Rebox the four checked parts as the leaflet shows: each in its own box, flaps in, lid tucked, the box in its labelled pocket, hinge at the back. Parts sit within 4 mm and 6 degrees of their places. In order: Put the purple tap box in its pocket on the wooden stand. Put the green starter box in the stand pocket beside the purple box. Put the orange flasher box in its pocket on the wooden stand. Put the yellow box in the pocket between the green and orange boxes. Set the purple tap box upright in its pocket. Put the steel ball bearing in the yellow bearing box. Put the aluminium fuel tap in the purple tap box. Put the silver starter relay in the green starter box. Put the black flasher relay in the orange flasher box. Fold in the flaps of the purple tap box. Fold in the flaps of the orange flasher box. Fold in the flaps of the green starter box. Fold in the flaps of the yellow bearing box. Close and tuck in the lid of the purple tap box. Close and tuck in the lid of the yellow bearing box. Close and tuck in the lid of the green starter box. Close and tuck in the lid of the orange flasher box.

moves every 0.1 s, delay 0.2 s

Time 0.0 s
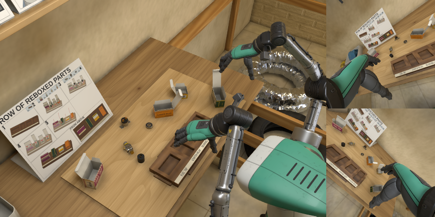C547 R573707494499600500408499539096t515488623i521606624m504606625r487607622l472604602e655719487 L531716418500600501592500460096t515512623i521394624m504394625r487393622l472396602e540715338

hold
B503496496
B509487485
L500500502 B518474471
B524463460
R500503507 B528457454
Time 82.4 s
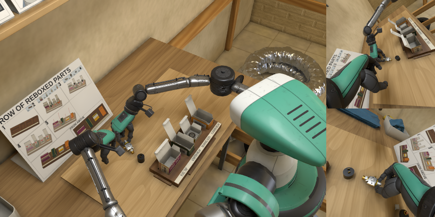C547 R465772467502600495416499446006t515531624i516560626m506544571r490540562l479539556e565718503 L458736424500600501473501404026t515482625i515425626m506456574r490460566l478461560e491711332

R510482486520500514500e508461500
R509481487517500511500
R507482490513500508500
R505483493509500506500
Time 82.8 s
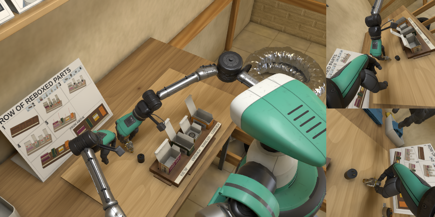C547 R468765462482595525416499445006t515531624i516560626m506544568r490541561l479540555e568703504 L458737424500600501473501404026t515482625i515425626m506456574r490460566l478461560e490712332

R503490496
R501495499
hold
hold
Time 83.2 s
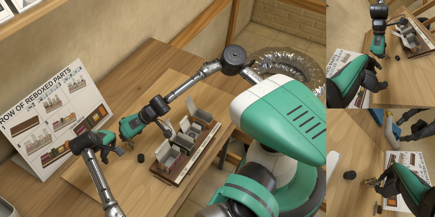C547 R469759460476591535416499445006t515531624i516560626m506544568r490541561l479540555e569699503 L458736424500600501473501404026t515482625i515425626m506456574r490460566l478461560e490711332

hold
R510493497501493500500t501509497i501491497l500500499
R520484493502485501500t502513496i502487495m500500498r499501498l500501498
R530471491502475502500t502514496i502486495m500500497r499500497
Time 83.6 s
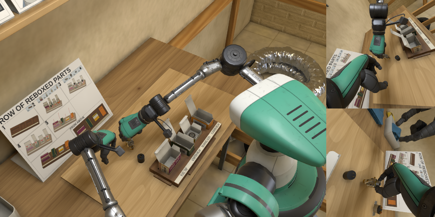C547 R469759460476591535416499445006t515531624i516560626m506544568r490541561l479540555e570699504 L458737424500600501473501404026t515482625i515425626m506456574r490460566l478461560e490711332

R536462489502469503500m500500497r500501497l500501498
R539455489502464503500m500500497r500501497l500501498e532500523 Le500499500
R538453489502463503500l500501498
R536454490502462504500
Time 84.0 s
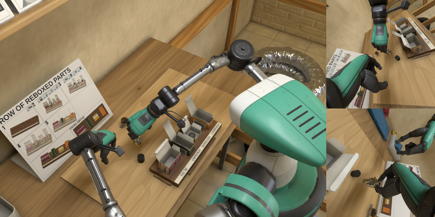C547 R481747456462588527440499420005t516531624i516559625m506544565r490542558l478541553e581698513 L458737424500600501473501404026t515482625i515425626m506456574r490460566l478461560e490711332

R535458490501462504500
R532462491500462504500m500501499r500501499
R531466492500462503500e501512504
R529472493500462503500e495510500 Le500497500
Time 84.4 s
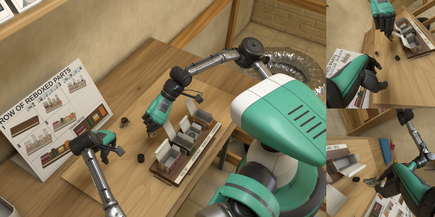C547 R495730451448585507487500401005t516532624i516559625m506544564r490542556l478542551e588703518 L458737424500600501473501404026t515482625i515425626m506456574r490460566l478461560e491711332

R528479493499462503500e491511498
R525490493498463503500e488515497
R522503494498464503500e487515496
R517518496498468502500
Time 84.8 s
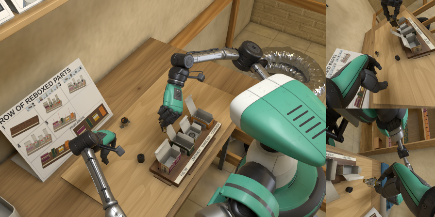C547 R506720447447582479538501407005t516532624i516559625m506545563r490543556l478542551e585708518 L458736424500600501473501404026t515482625i515425626m506456574r490460566l478461560e491710332

R513529497498472502500
R510541498498477501500
R506545499498482501500e494525498
R503538499499488500500e496518498
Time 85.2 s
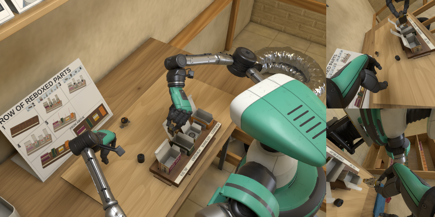C547 R513728445457579456572501431005t516532624i516559625m506545563r490543556l478542551e581717517 L458737424500600501473501404026t515482625i515425626m506456574r490460566l478461560e491711332

R502525499500493500500e498511499
R501511499500497500500e498505499
R501504500
hold
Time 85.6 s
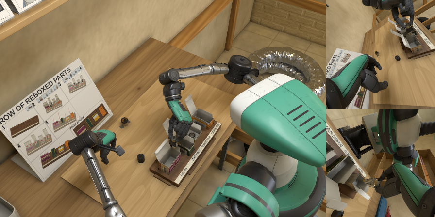C547 R514741444464578449582501442005t516532624i516559625m506545563r490543556l478542551e580722516 L458737424500600501473501404026t515482625i515425626m506456574r490460566l478461560e491711332

hold
hold
R497504500498500498500
R495510501497500496500
R495518500497500496500
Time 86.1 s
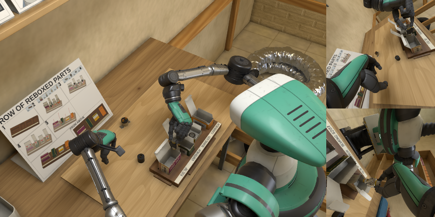C547 R514742444464578449582500443005t516532624i516559625m506545563r490543556l478542551e580723516 L458736424500600501473501404026t515482625i515425626m506456574r490460566l478461560e491711332

R498522500
R500525500
R501525500e503508501 L501499500
R502523500
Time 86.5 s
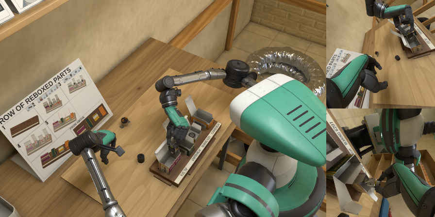C547 R512751444467578446582495443005t516532624i516559625m506545563r490543556l478542551e579728515 L458737424500600501473501404026t515482625i515425626m506456574r490460566l478461560e491711332

R503520501
R503517502
R502513502t500510497i502491497
R501507501t499504499i500497499
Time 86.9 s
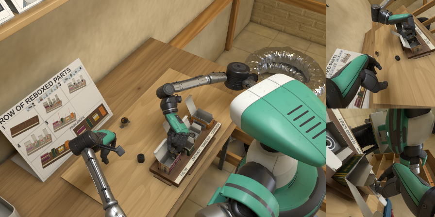C547 R513759445467578446582495443005t516531624i516559625m506545563r490543556l478542551e581731516 L458736424500600501473501404026t515482625i515425626m506456574r490460566l478461560e491711332

R500502500t500499500i500501500
Rt501498500i500501500
Rt501497500i500501500
Rt501497500i500502500
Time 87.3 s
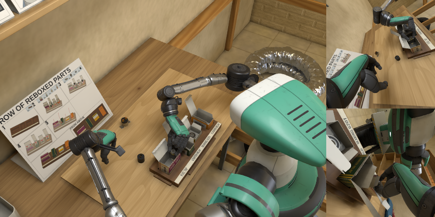C547 R513761445467578446582495443007t515531624i516560626m506545563r490543556l478542551e581732516 L458736424500600501473501404026t515482625i515425626m506456574r490460566l478461560e491711332

Rt501496501i499502500
Rt501496501i499503500
Rt501495501
hold
